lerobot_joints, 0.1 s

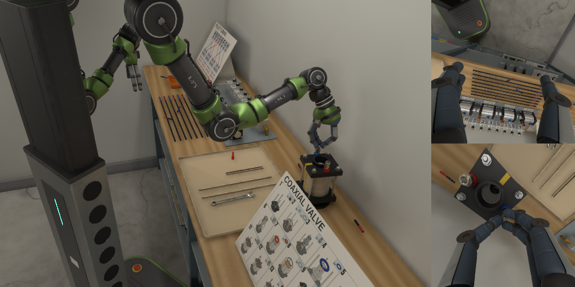R joints 27 22 88 -32 -87 -128, 545 -518 1080, -1 2 -100, -11 99 2, 0, tips 0 -9 145, 12 9 147, -12 4 146. L joints 7 -6 131 -34 -99 -135, 414 319 1123, 0 0 -100, 42 91 0, 126, tips 0 75 145, 12 -74 147, -12 -74 147. Torso joints 817. Base. Camera -518 -900 1780, 65 52 -55, 63 -78 1
{"right_j1.pos": 26.8, "right_j2.pos": 22.0, "right_j3.pos": 87.8, "right_j4.pos": -31.9, "right_j5.pos": -86.6, "right_j6.pos": -128.0, "right_grip.pos": 0, "right_thumb_x.pos": 0.0, "right_thumb_y.pos": -8.7, "right_thumb_z.pos": 145.2, "right_index_x.pos": 11.5, "right_index_y.pos": 9.5, "right_index_z.pos": 147.2, "right_middle_x.pos": -11.5, "right_middle_y.pos": 4.3, "right_middle_z.pos": 145.7, "left_j1.pos": 6.7, "left_j2.pos": -5.7, "left_j3.pos": 130.6, "left_j4.pos": -33.6, "left_j5.pos": -99.1, "left_j6.pos": -134.9, "left_grip.pos": 100, "left_thumb_x.pos": 0.0, "left_thumb_y.pos": 75.2, "left_thumb_z.pos": 145.4, "left_index_x.pos": 11.5, "left_index_y.pos": -74.1, "left_index_z.pos": 146.5, "left_middle_x.pos": -11.5, "left_middle_y.pos": -74.1, "left_middle_z.pos": 146.5, "t1.pos": 816.8, "forward.pos": 0.0, "left.pos": 0.0, "turn_left.pos": 0.0}

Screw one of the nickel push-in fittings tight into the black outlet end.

{"right_j1.pos": 29.2, "right_j2.pos": 18.2, "right_j3.pos": 91.6, "right_j4.pos": -17.7, "right_j5.pos": -73.8, "right_j6.pos": -153.2, "right_grip.pos": 0, "right_thumb_x.pos": 0.0, "right_thumb_y.pos": -9.5, "right_thumb_z.pos": 145.4, "right_index_x.pos": 11.5, "right_index_y.pos": 7.3, "right_index_z.pos": 146.6, "right_middle_x.pos": -11.5, "right_middle_y.pos": 8.6, "right_middle_z.pos": 146.5, "left_j1.pos": 6.7, "left_j2.pos": -5.6, "left_j3.pos": 130.4, "left_j4.pos": -33.6, "left_j5.pos": -99.1, "left_j6.pos": -134.8, "left_grip.pos": 100, "left_thumb_x.pos": 0.0, "left_thumb_y.pos": 75.2, "left_thumb_z.pos": 145.4, "left_index_x.pos": 11.5, "left_index_y.pos": -74.1, "left_index_z.pos": 146.5, "left_middle_x.pos": -11.5, "left_middle_y.pos": -74.1, "left_middle_z.pos": 146.5, "t1.pos": 816.9, "forward.pos": -0.2, "left.pos": 0.0, "turn_left.pos": 0.0}
